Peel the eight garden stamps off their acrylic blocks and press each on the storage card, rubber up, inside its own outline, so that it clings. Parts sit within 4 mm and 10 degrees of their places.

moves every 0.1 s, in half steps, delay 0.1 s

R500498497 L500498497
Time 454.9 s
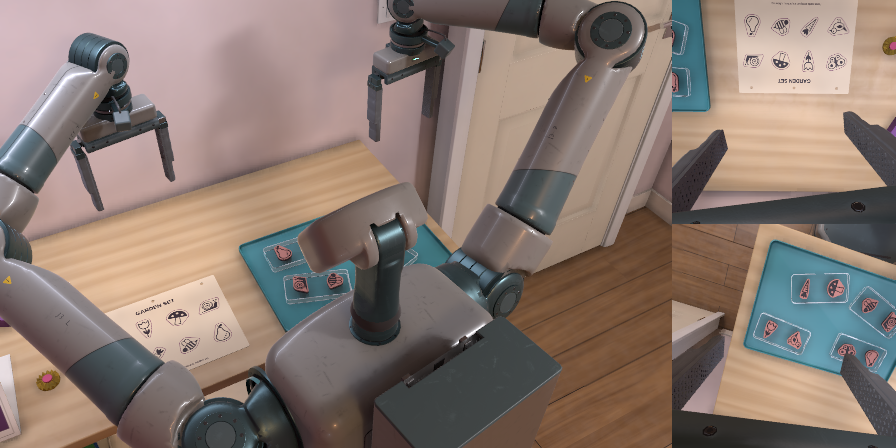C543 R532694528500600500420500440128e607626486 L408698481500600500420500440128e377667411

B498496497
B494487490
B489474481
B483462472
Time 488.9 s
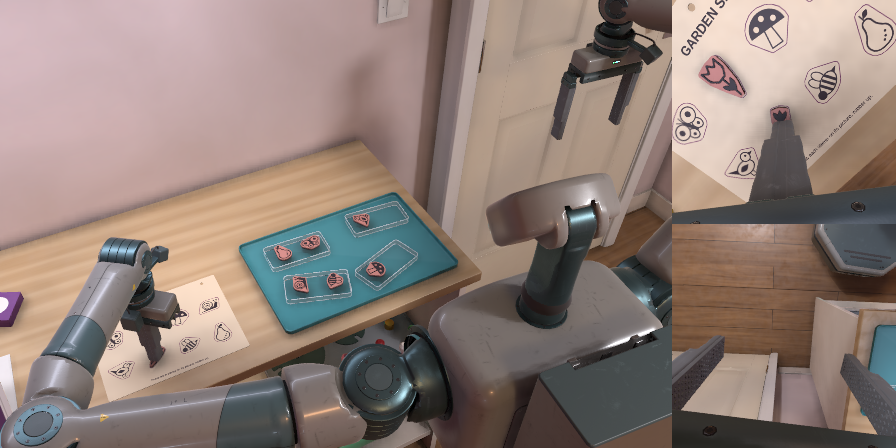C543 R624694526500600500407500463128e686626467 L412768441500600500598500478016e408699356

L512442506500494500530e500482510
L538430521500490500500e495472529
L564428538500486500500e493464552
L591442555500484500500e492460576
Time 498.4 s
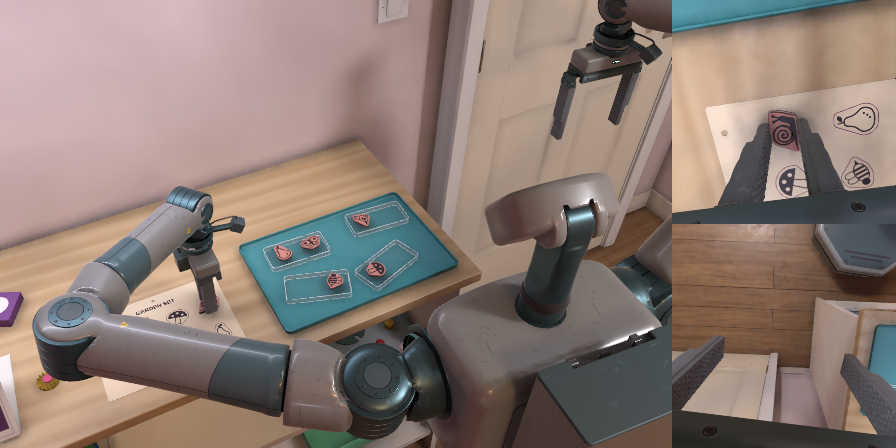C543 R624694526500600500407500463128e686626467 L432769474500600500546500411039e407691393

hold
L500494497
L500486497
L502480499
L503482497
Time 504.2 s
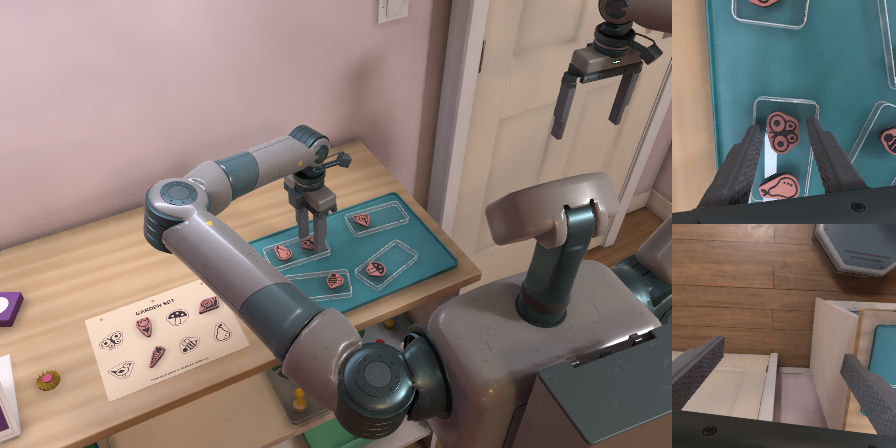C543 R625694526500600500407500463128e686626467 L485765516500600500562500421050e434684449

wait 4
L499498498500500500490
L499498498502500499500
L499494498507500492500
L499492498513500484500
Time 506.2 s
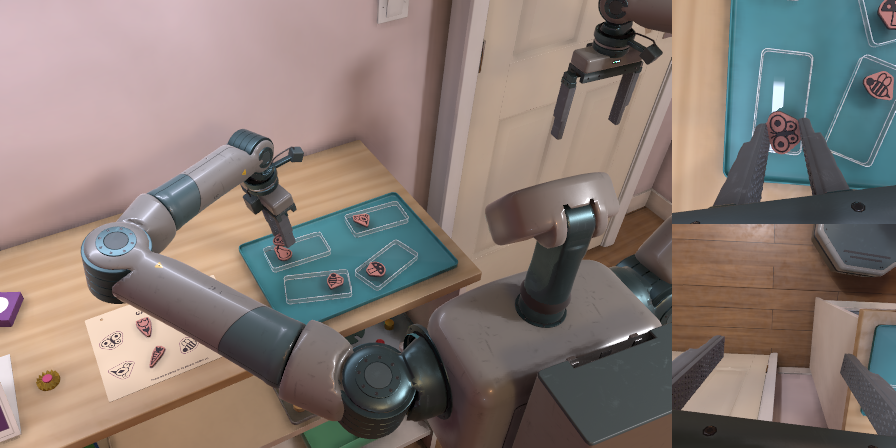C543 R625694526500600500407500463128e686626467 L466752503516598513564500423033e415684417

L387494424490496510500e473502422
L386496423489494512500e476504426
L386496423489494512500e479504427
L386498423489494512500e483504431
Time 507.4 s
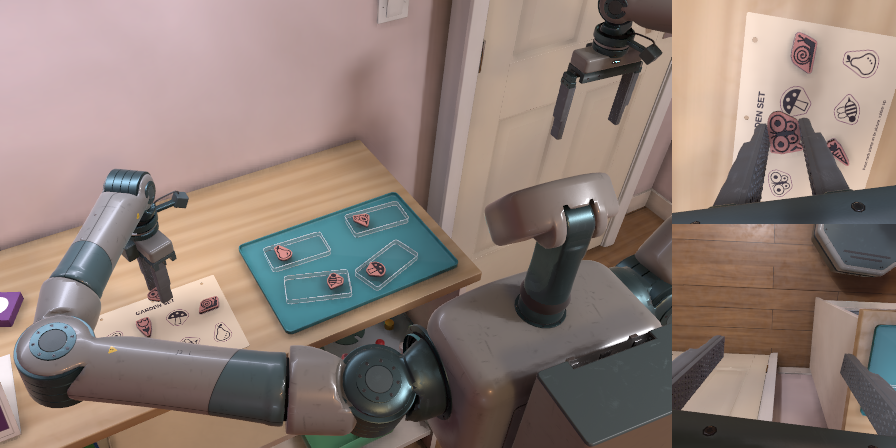C543 R624694526500600500407500463128e686626467 L407752464501600501571500430033e406691377

L406528435498494501500e501514450
L423534446
L446538462500496503500
L466534476
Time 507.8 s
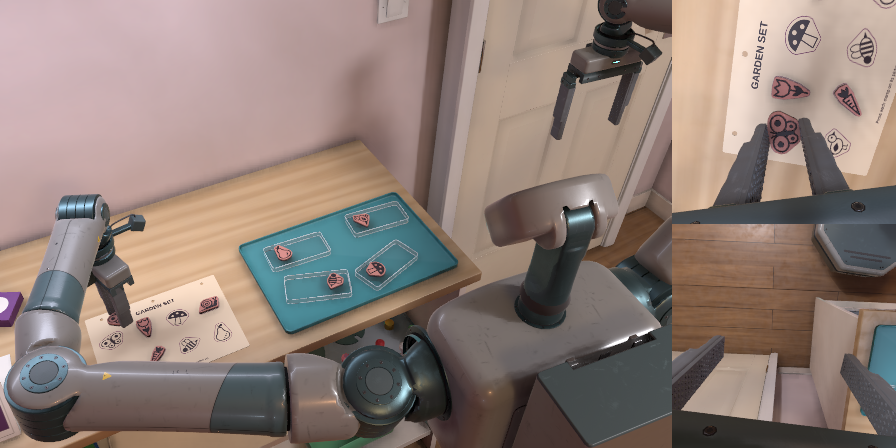C543 R624694526500600500407500463128e686626467 L391758453501600500573499432033e406693369

L484524487
L493510495
hold
hold
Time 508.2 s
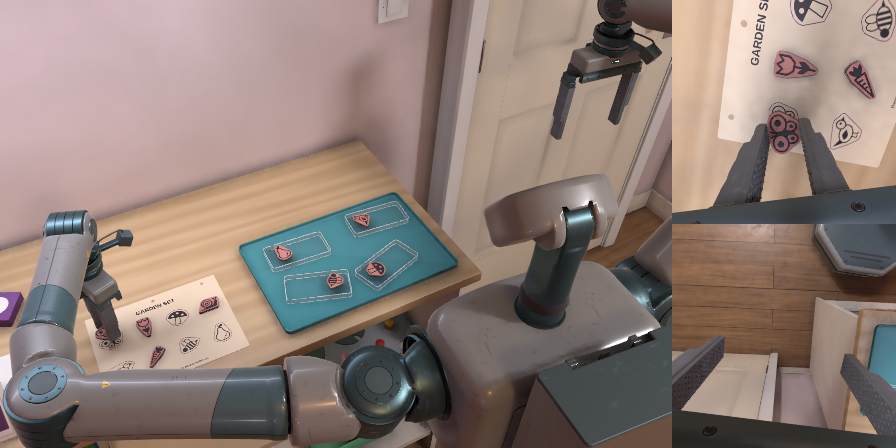C543 R624694526500600500407500463128e686626467 L387762451500600500574500433033e406695368

hold
L504512499
L504526499500498500500
L504534499
L503530500
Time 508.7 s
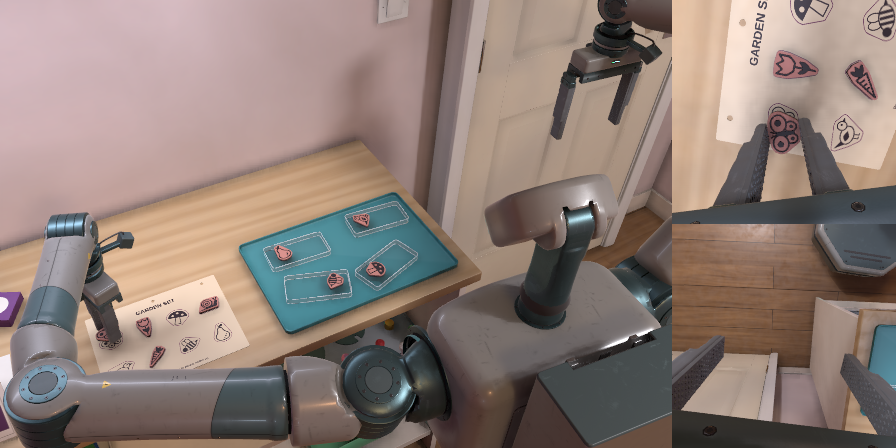C543 R624694526500600500407500463128e686626467 L388765451500600500574500433033e406695368

L503520500
L502512499
L500504500
hold
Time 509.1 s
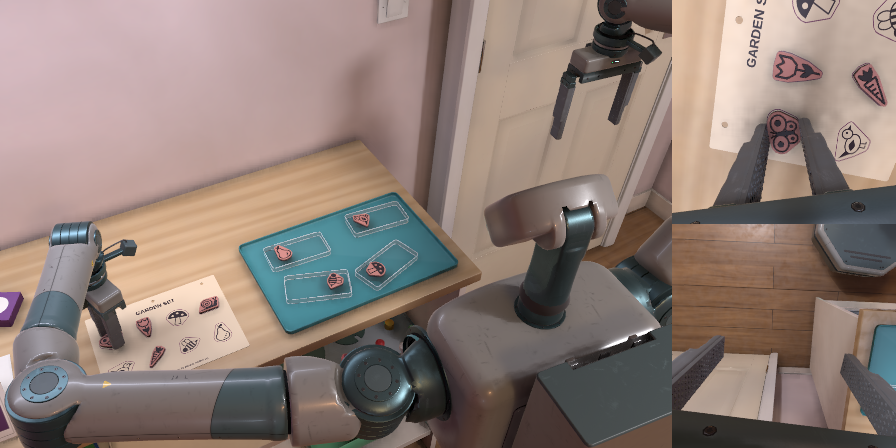C543 R624694526500600500407500463128e686626467 L388769451500600500574500433033e406696368

hold
hold
L503498497500500500510
hold
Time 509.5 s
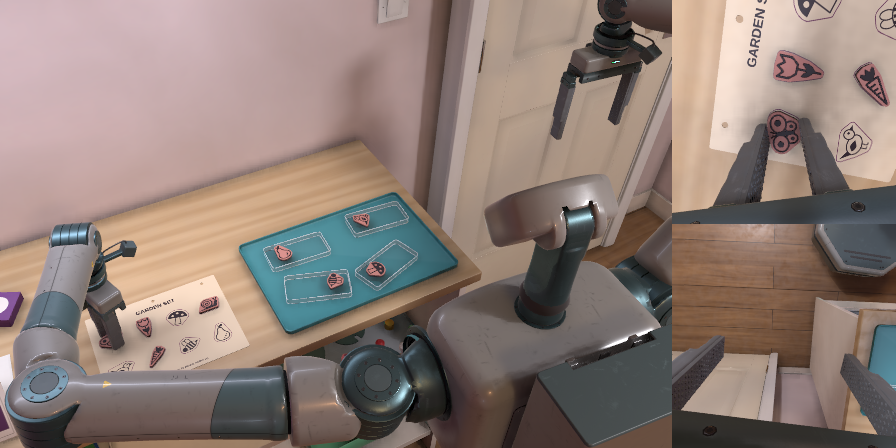C543 R624694526500600500407500463128e686626467 L388769451500600500574500433043e406696368

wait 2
L502496499
L502488499
L502482499
L500480500
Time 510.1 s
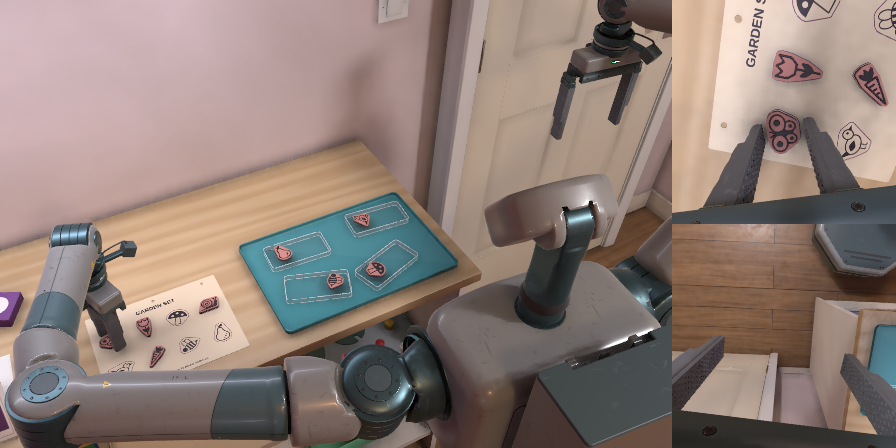C543 R624694526500600500407500463128e686626467 L388768451500600500574500433043e406696368

L500484500
hold
hold
hold
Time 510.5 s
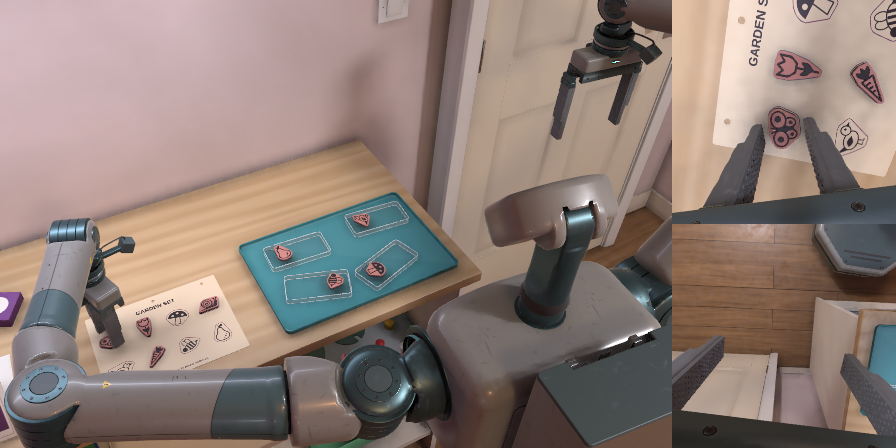C543 R624694526500600500407500463128e686626467 L387766451500600500574500433043e406696368

L502496499500500500460
L502496499500500500460
L502498499500500500471
L502498499
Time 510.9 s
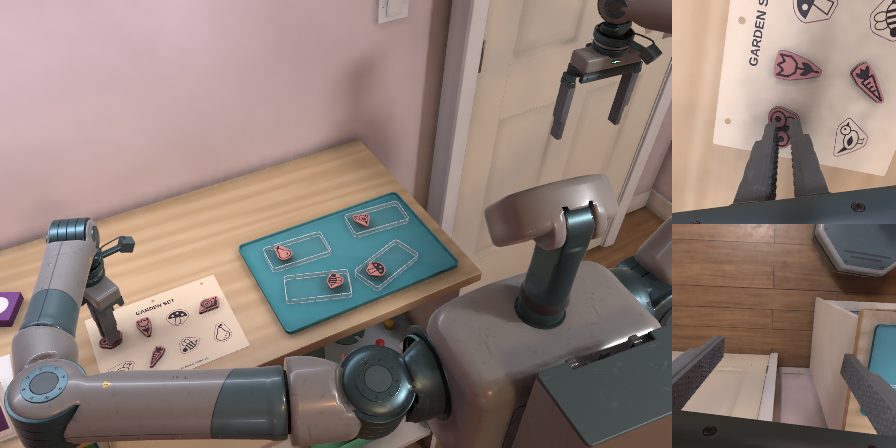C543 R624694526500600500407500463128e686626467 L387766451500600500574500433000e406696368

L502502499
L502506499
L502510499
L502508499
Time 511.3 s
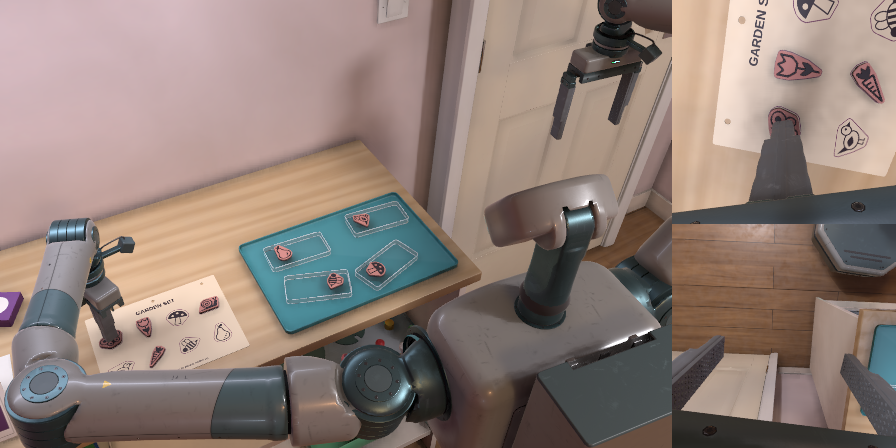C543 R624694526500600500407500463128e686626467 L387767451500600500574500433000e406696368

L502506499
L502504499
L502504499
hold
hold
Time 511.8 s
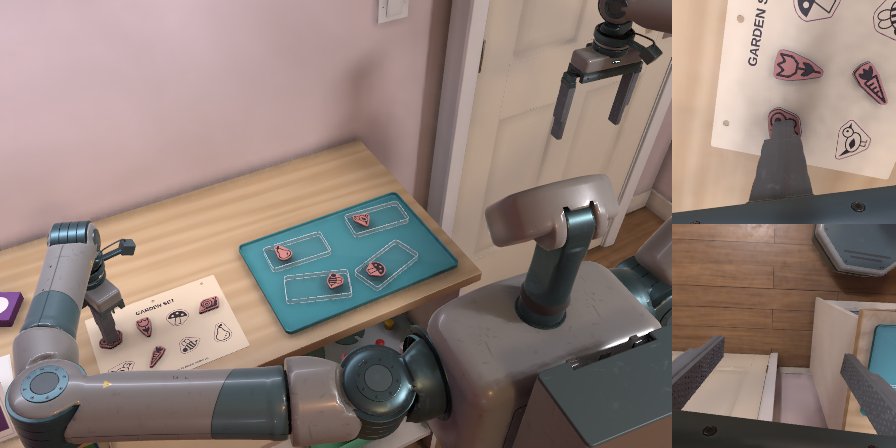C543 R624694526500600500407500463128e686626467 L387768451500600500574500433000e406696368

hold
L502494499
L502482499500500500540
L506462501500508500540
L512444506500516500537
L536434519500528500500
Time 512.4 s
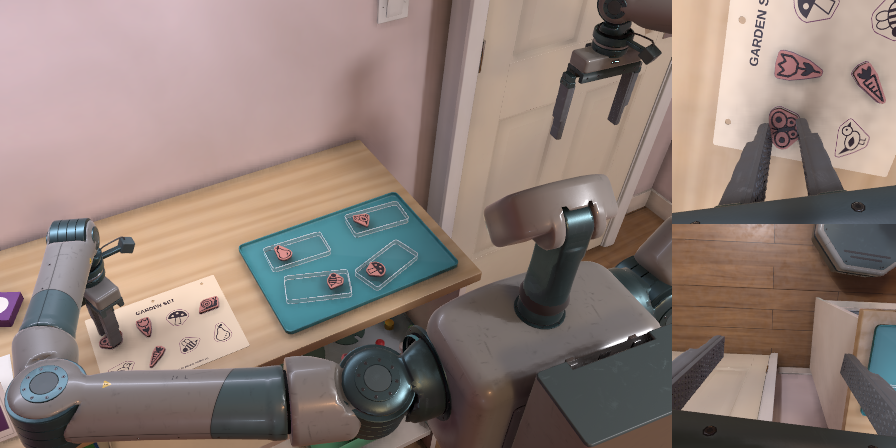C543 R624694526500600500407500463128e686626467 L388765451500600500573500432049e406695368

L561432538500536500500e499474534
L584444556500542500500e501466548
L598458564500546500500e501468561
L605474569500546500500
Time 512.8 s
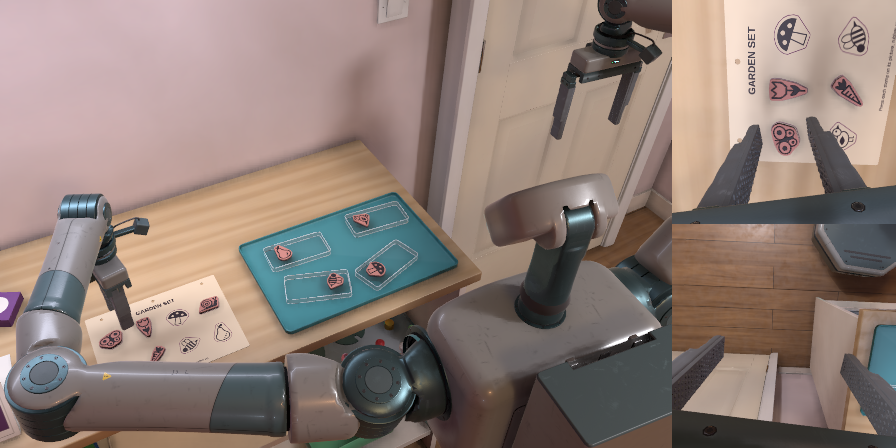C543 R624694526500600500407500463128e686626467 L398754458500600500556500417049e406690375

L609480571500546500500
L609488571500546500500
L609490571500546500500
L609494571502546499500e515478591
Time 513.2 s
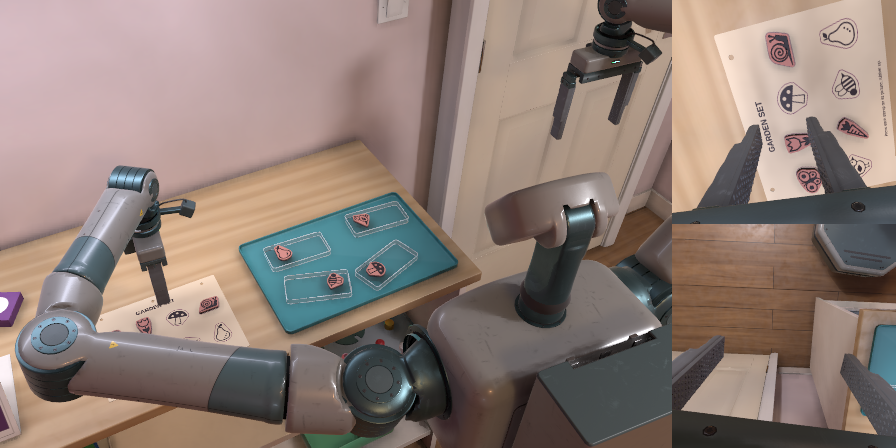C543 R624694526500600500407500463128e686626467 L417751471499600500531500405049e407687388

L609496571500546497500e519478593
L609496568500546497500e523480595
L609498571500546500500e526486599
L609500571500546500500e532488603
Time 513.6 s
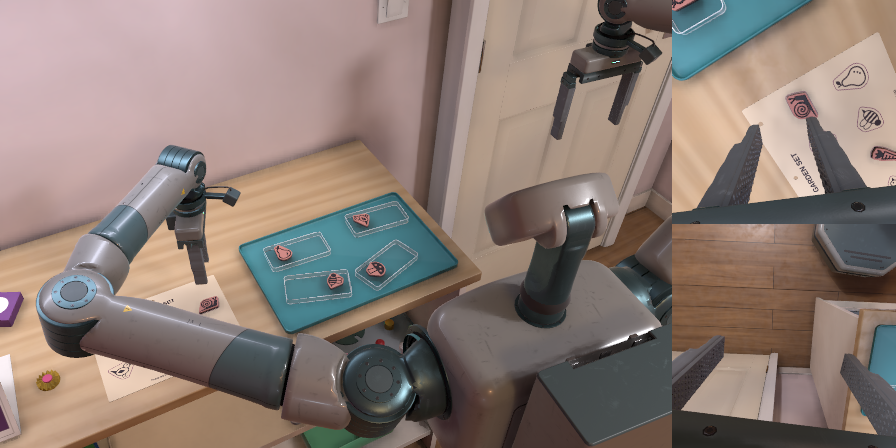C543 R624694526500600500407500463128e686626467 L436751484500600500503500400049e411683405

L609504571502546499500e536490602
L608506570502546499500
L607510568502546499500
L596514561502542499500
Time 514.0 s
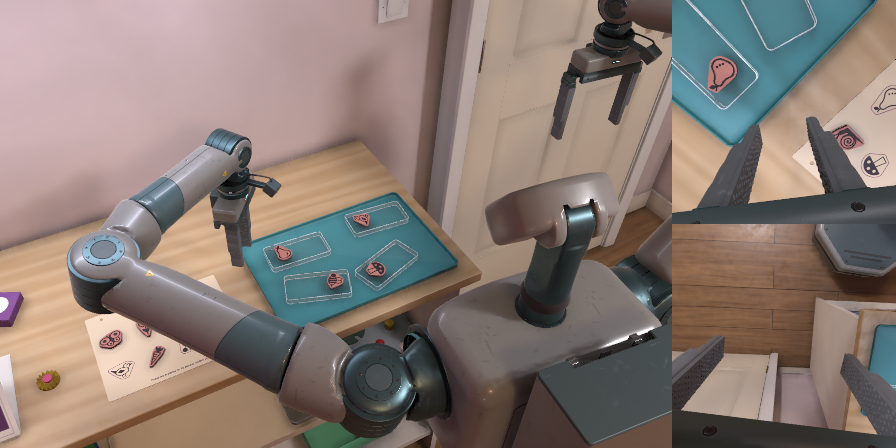C543 R625694526500600500407500463128e686626467 L454752496500600500475500403049e418682423

L584520553502536499500
L561526541502528499500
L543526527500522500500
L521518514
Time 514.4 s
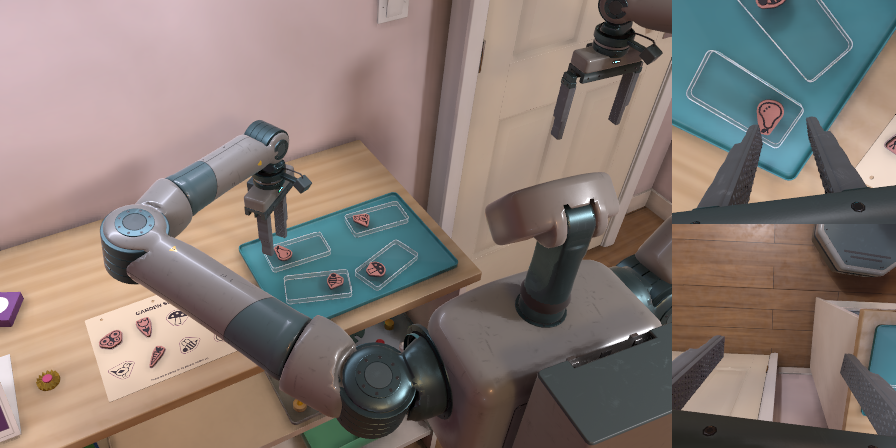C543 R625694526500600500407500463128e686626467 L468755506500600500455500411049e424684434

L508508504
hold
L499498496502500499500
hold
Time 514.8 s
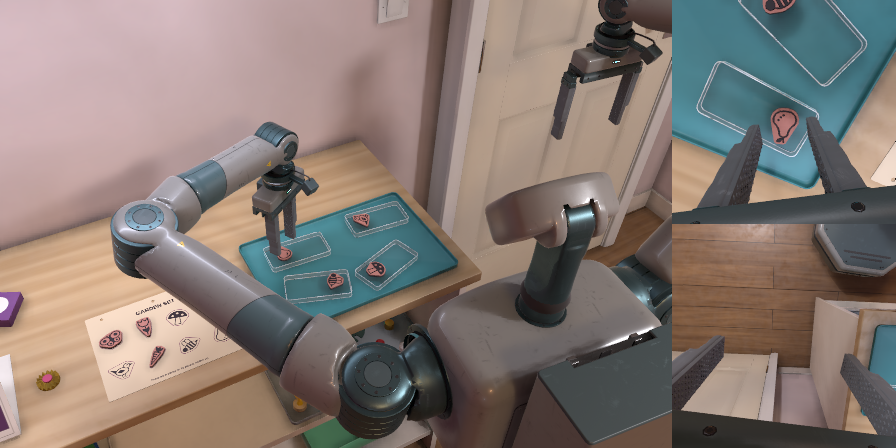C543 R625694526500600500407500463128e686626467 L470757507500600499452499412049e424685436

L500502497
L499516498500502500500
L500532497e501510504
L500538497
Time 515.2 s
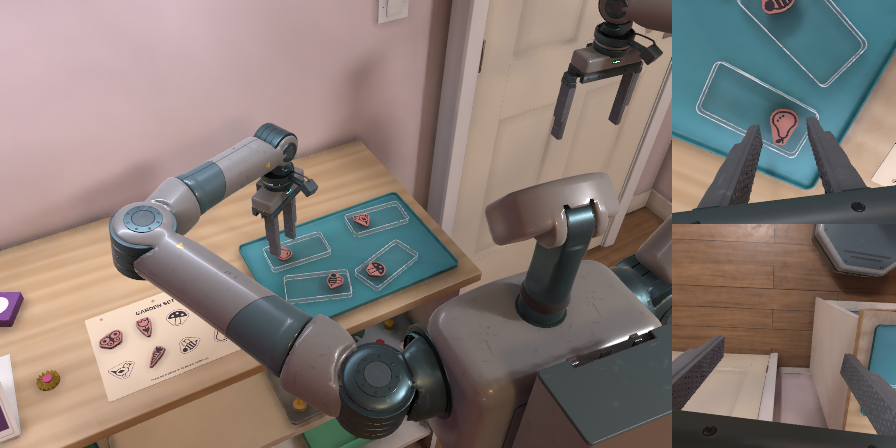C543 R625694526500600500407500463128e686626467 L470759507500600500451500413049e424686436

L500532497501502502500
L500520497
L500510497
L499504498502500499500
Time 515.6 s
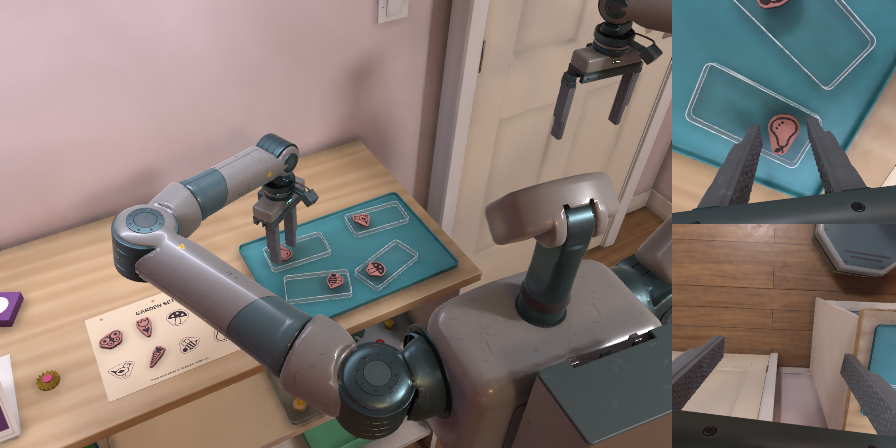C543 R625694526500600500407500463128e686626467 L470764507499600500451500413049e424687436

hold
hold
L500498497500500500477
hold
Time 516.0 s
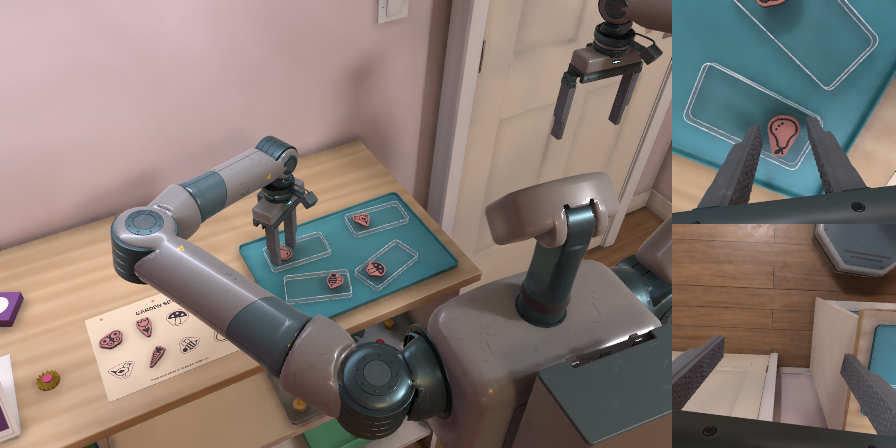C543 R625694526500600500407500463128e686626467 L470765507500600500451500413049e424688436

hold
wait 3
L499498498500500500490
L499498498499500498500
L499496498495500491500
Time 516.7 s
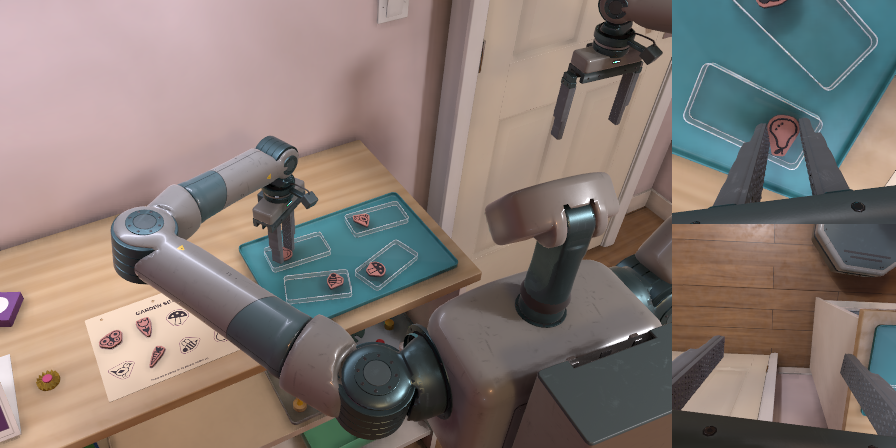C543 R625694526500600500407500463128e686626467 L470765507500600500451500413033e424688436

L502492499492500483500
L499488498487500474500
L499484498486500473500
L499478498485500476500
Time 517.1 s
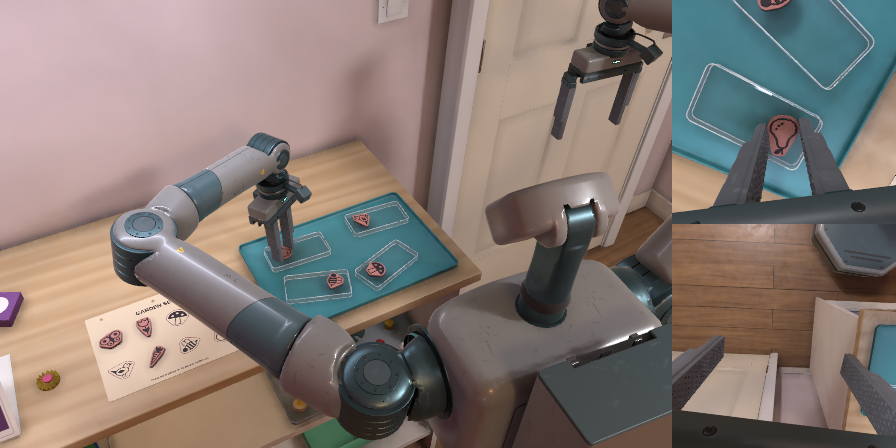C543 R625694526500600500407500463128e686626467 L470764507510599494450500413033e423690435

L499468498489500483500
L497456490494504489500
L490446478497508497500
L473448447504512505500
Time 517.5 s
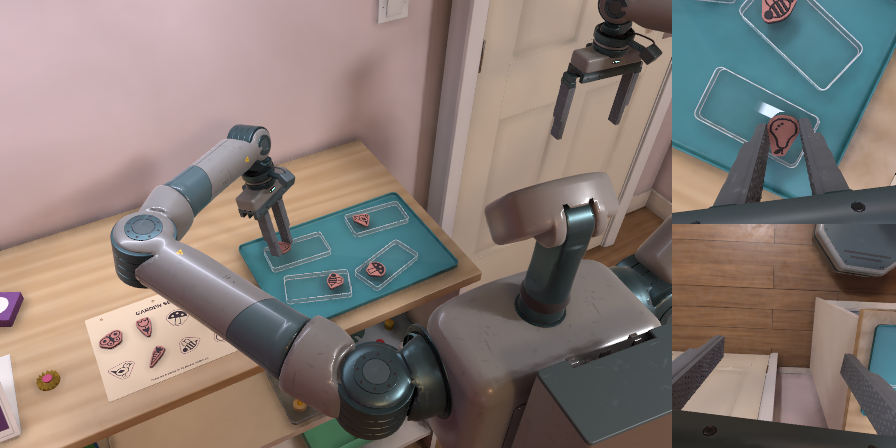C543 R625694526500600500407500463128e686626467 L469758506520597488450500414033e423689435

L455456416506516511500
L440472391510518515500e450478397
L434482381512518518500
L432494378514520520500
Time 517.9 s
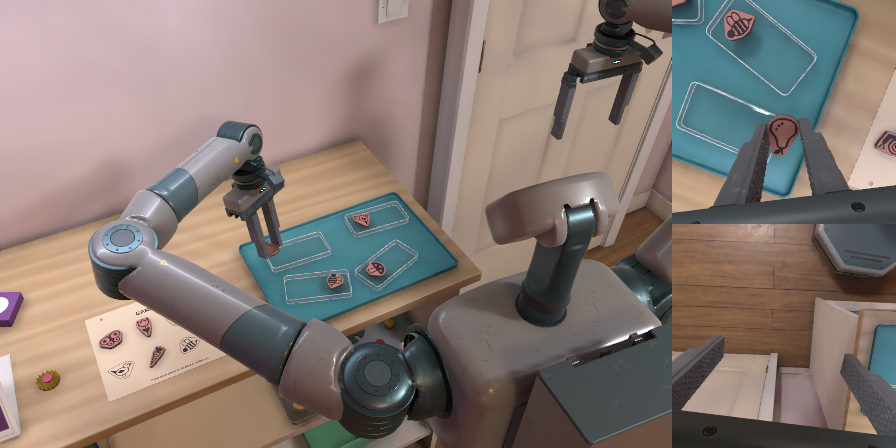C543 R625694526500600500407500463128e686626467 L462751492513599492442501419033e415685418

L432500378514520520500
L433508376511520514500
L437516378508520509500
L445530390504518505500
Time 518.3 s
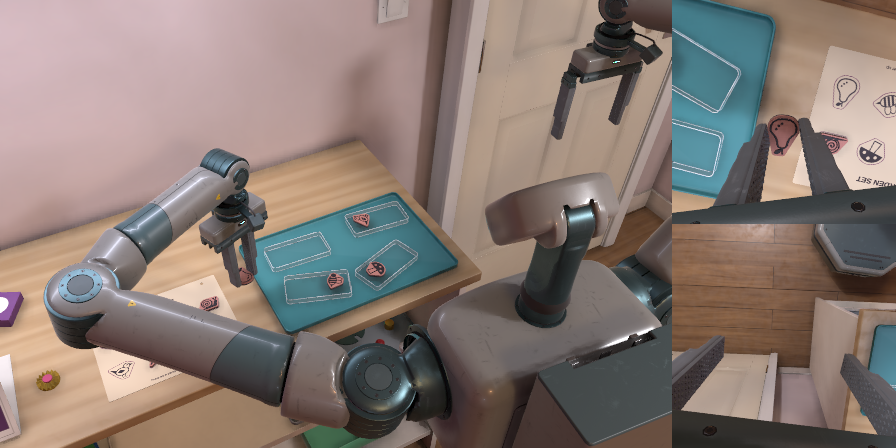C543 R625694526500600500407500463128e686626467 L450752471502600499432501426033e408688393

L455542410500516503500
L471548439498512501500
L484544464498510501500e498514466
L493528485
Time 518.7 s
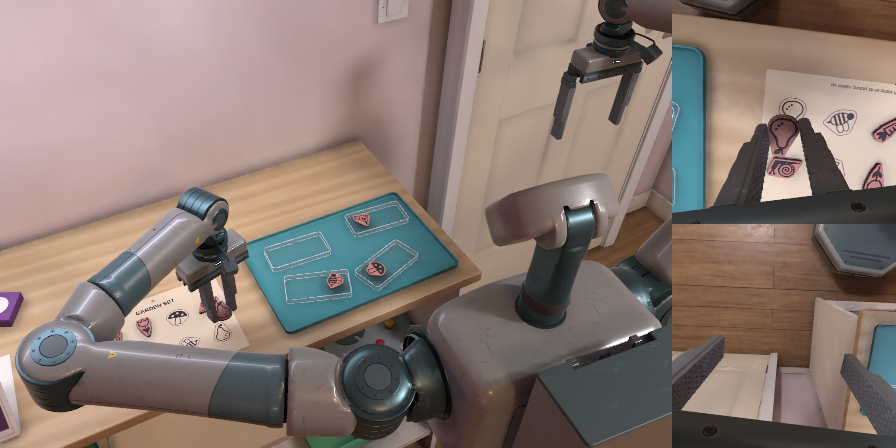C543 R624694526500600500407500463128e686626467 L442759456500600500426500433033e406693379

L499512493
hold
hold
hold
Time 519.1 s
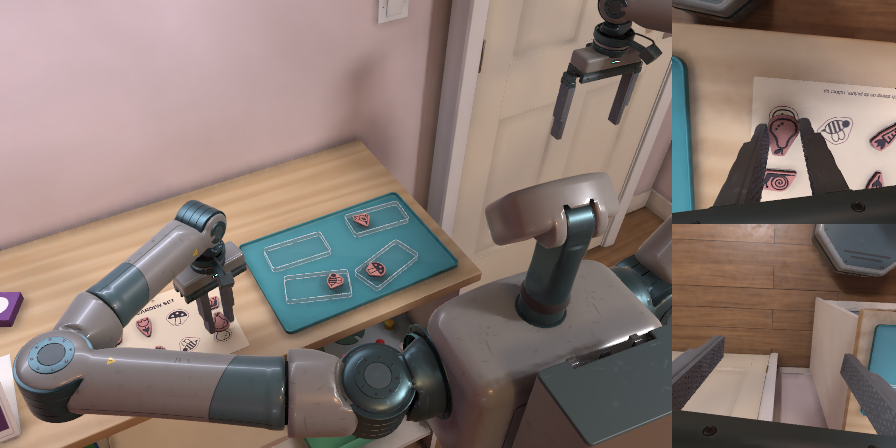C543 R624694526500600500407500463128e686626467 L442762455500600500424500434033e406693378

L500514500
L502530499
L502536499
L502530499
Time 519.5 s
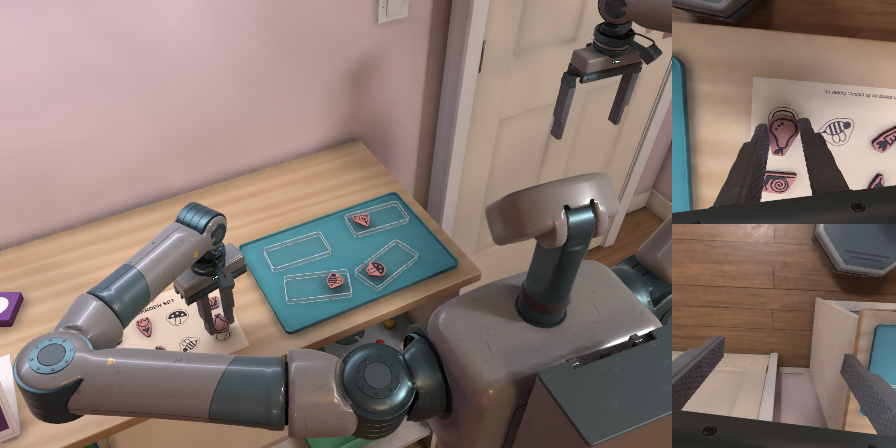C543 R624694526500600500407500463128e686626467 L442765455500600500425500434033e406695378

L502520499
L502514499
hold
hold
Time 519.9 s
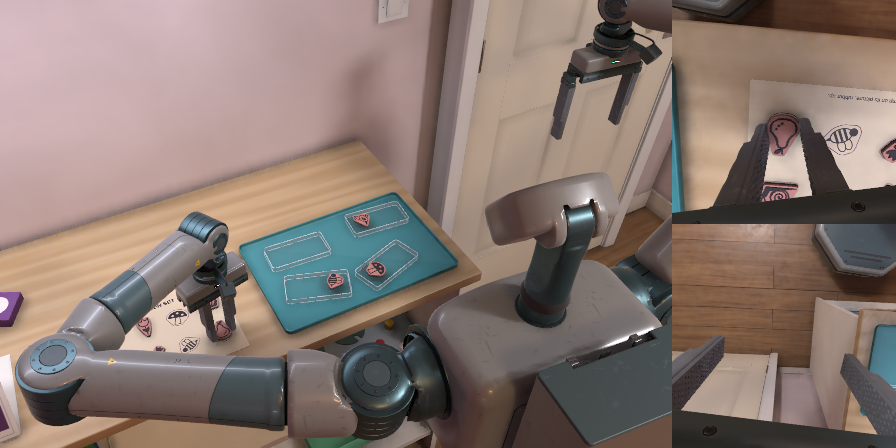C543 R624694526500600500407500463128e686626467 L442769455500600500425500434033e406696378

hold
L500498497500500500510
hold
hold
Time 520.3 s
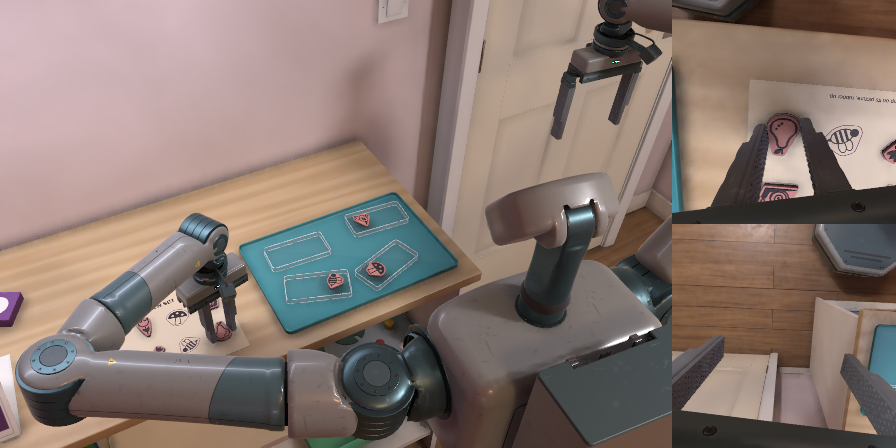C543 R624694526500600500407500463128e686626467 L442769455500600500425500434043e406696378

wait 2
L502490499
L500482500
L503480503
L502484506
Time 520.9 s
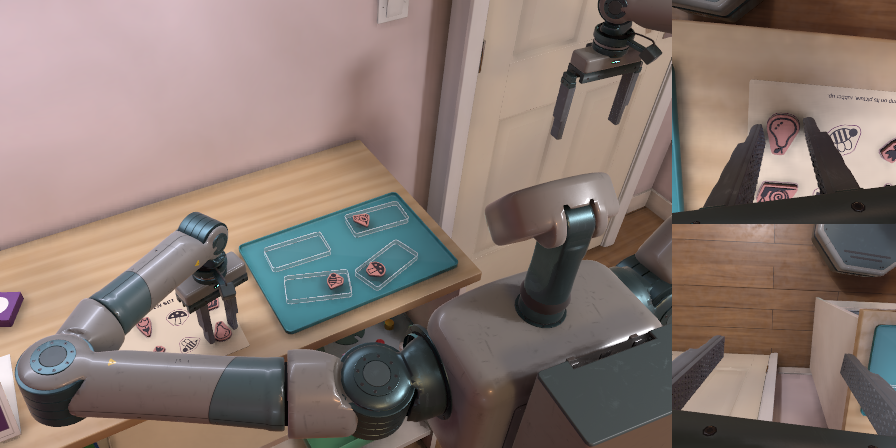C543 R624694526500600500407500463128e686626467 L442767455500600500425500434043e406695378

hold
hold
hold
L500498497500500500460
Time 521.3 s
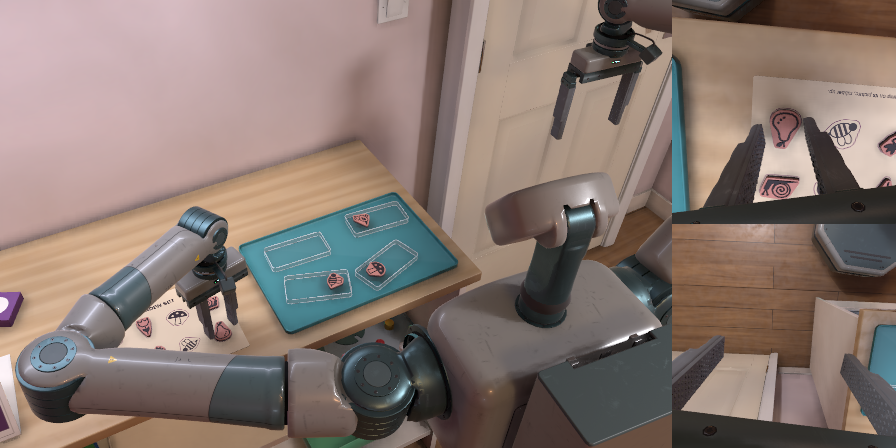C543 R624694526500600500407500463128e686626467 L442766456500600500425500434043e406695379

L500498497500500500460
L502498499500500500475
hold
L502500499
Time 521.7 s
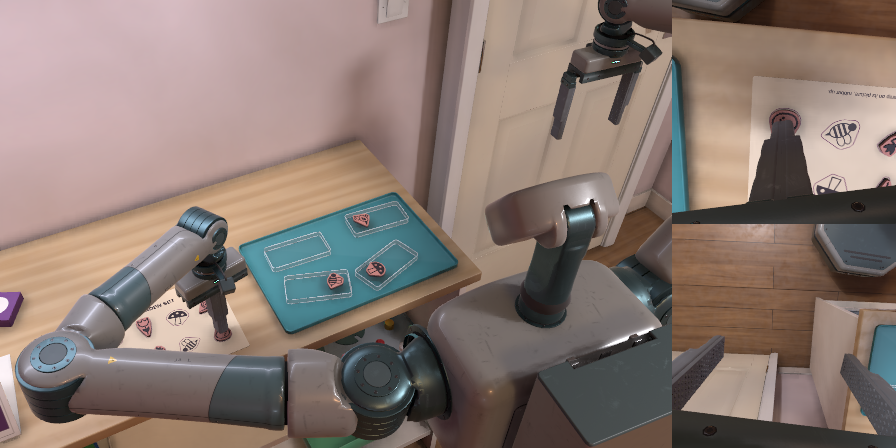C543 R624694526500600500407500463128e686626467 L442766456500600500425500434000e406695379

L500506500
L500510497
L502510499
L502508499
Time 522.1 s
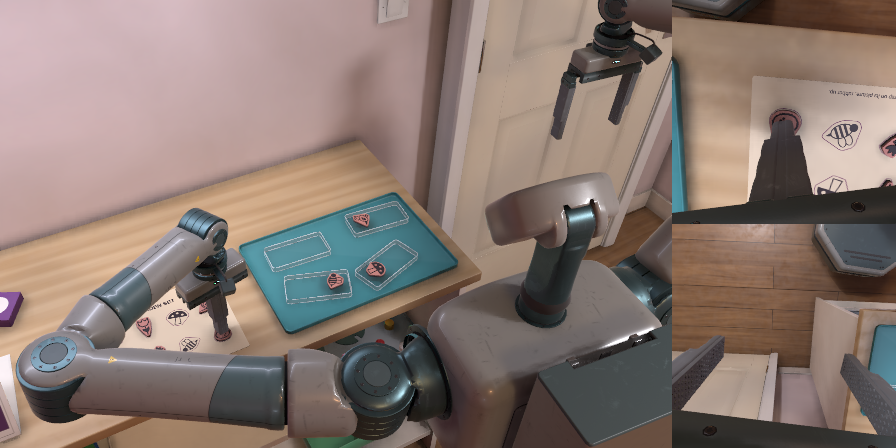C543 R624694526500600500407500463128e686626467 L442768456500600500425500434000e406695379

L502506499
hold
L500504497
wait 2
L500494497
L502482499500500500540
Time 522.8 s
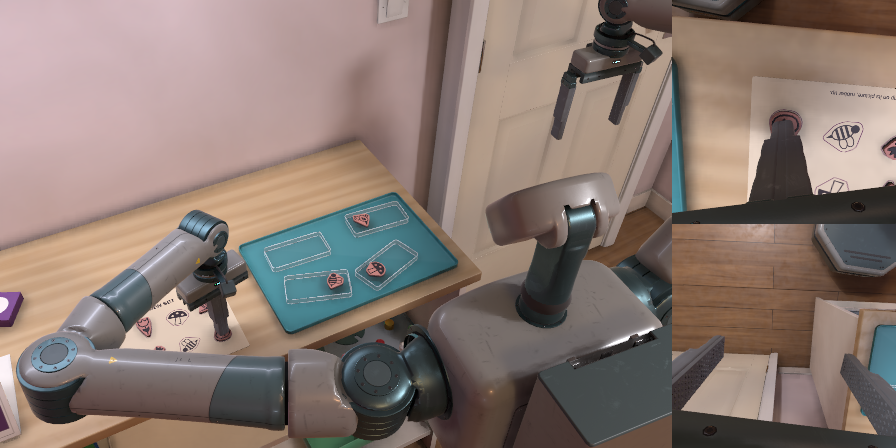C543 R625694526500600500407500463128e686626467 L442768456500600500425500434000e406696379

L503462500500506500540
L511444504500514500537
L533430515500524500500e504470533
L557428529500532500500e507462559
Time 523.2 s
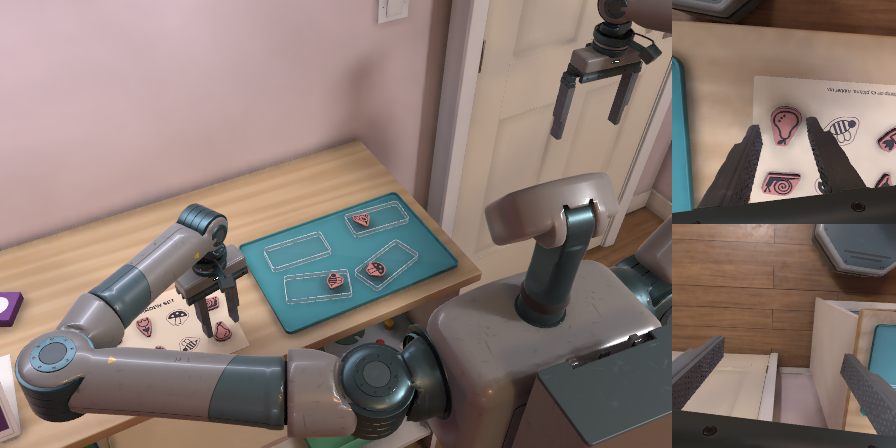C543 R624694526500600500407500463128e686626467 L443762457500600500421500438050e406693381

L585440544500538500500e513458592
L602456553500540500500e518460609
L615474559500540500500e525466624
L616484561500540500500e532474629
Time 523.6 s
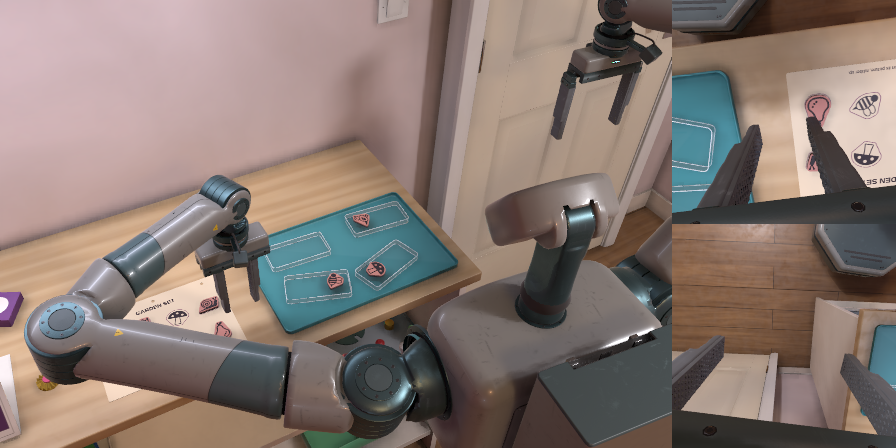C543 R624694526500600500407500463128e686626467 L457752464500600500410500457050e409686398

L617492559500540500500e540480632
L616498561500540500500e548480629
L616502561502540499500e555486625
L615508559502540499500e558494620
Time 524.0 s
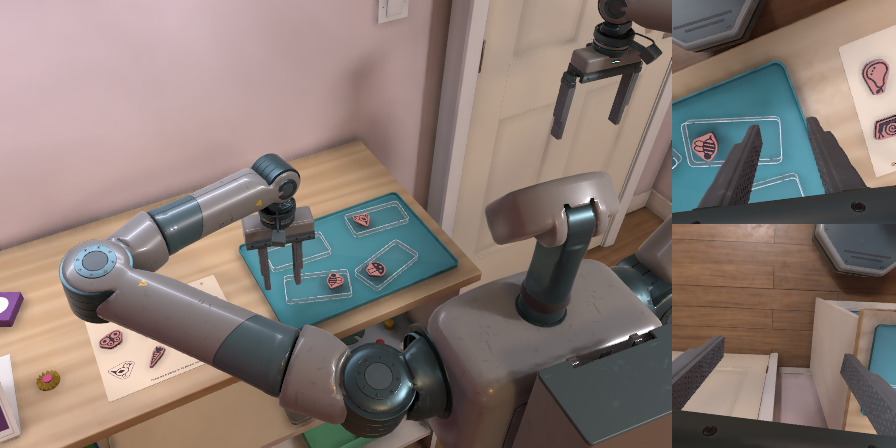C543 R625694526500600500407500463128e686626467 L477751475499600500402499480050e417682421

L604514552502538499500e558500607
L588522545502534499500
L562528532502526499500
L542530520502518499500
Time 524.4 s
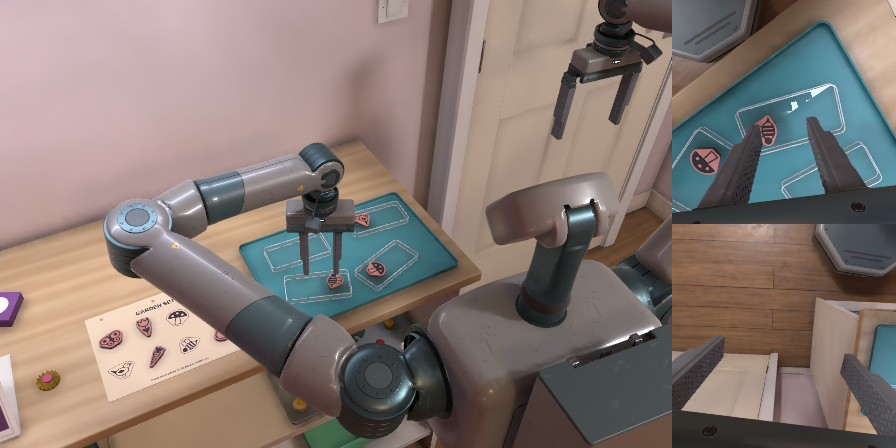C543 R625694526500600500407500463128e686626467 L495754485499600500400499503050e426682438

L519522508
L507510502
hold
hold
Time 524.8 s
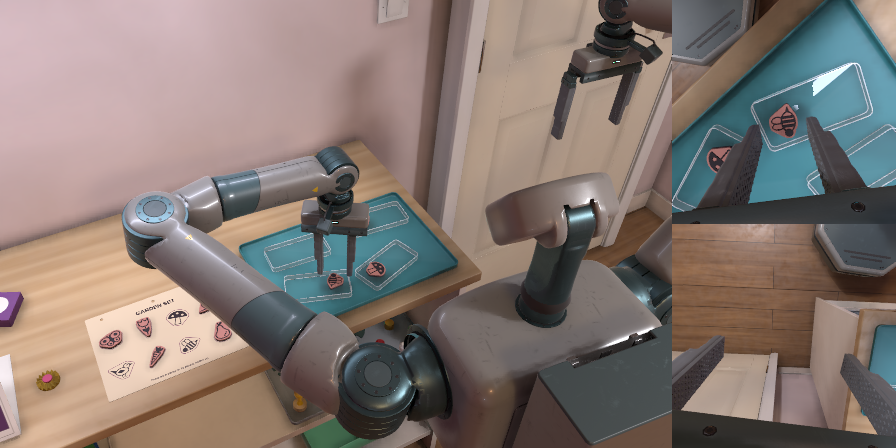C543 R625694526500600500407500463128e686626467 L499757487500600500400500509050e428684441

hold
hold
hold
L497500497
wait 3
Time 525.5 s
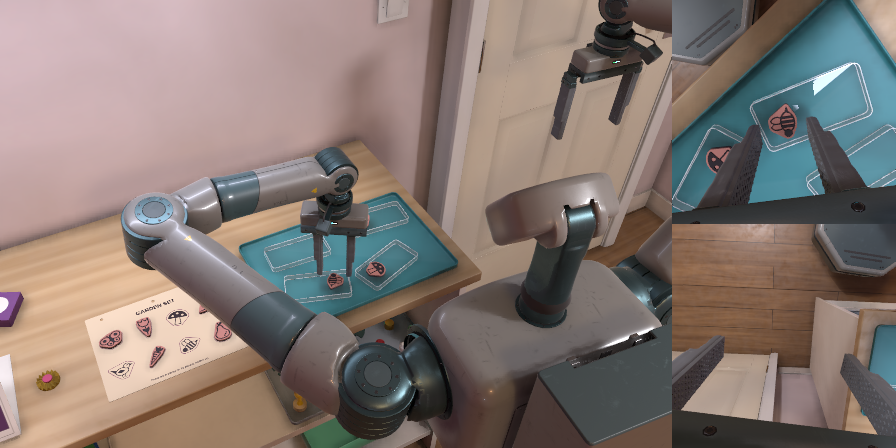C543 R625694526500600500407500463128e686626467 L499758487500600500400500508050e428684440

L500516497500502500500
L500532497
L502540496
L500532497
L500520497
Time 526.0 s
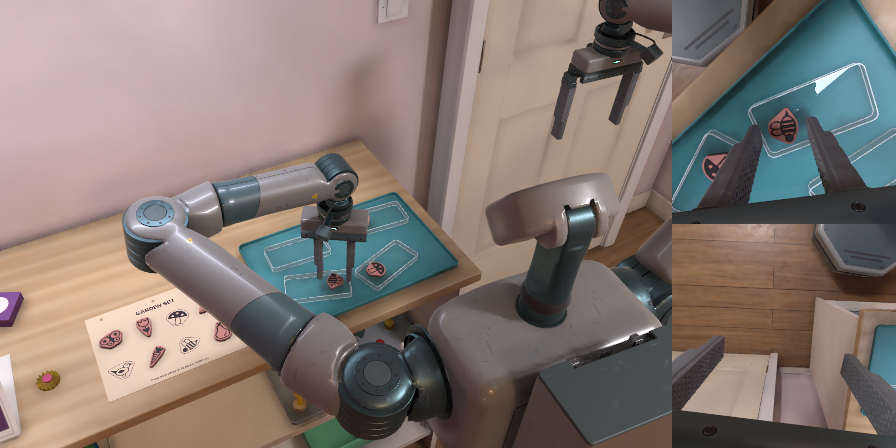C543 R625694526500600500407500463128e686626467 L499763487500600500400500509050e428688441

L499512498
L499504498500500500500
hold
hold
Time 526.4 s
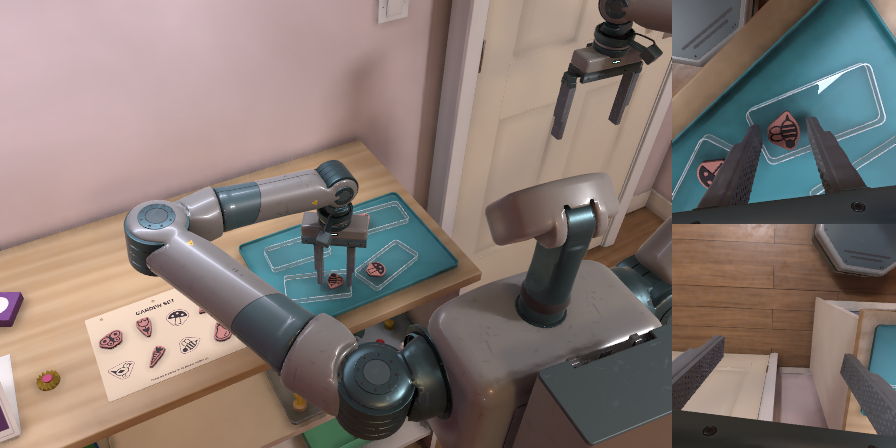C543 R625694526500600500407500463128e686626467 L499765487500600500400500509050e428689441

L500498497500500500478
hold
hold
hold
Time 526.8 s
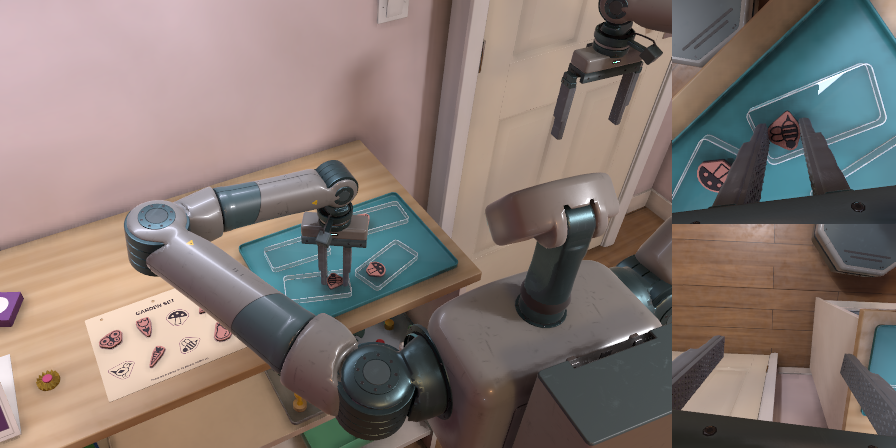C543 R625694526500600500407500463128e686626467 L499765487500600500400500509034e428689441

L499498498
hold
L499498498500500500490
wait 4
L500496497512500498500
L500494497520500496500
L499490496529500497500
L499486496530500496500e473496460
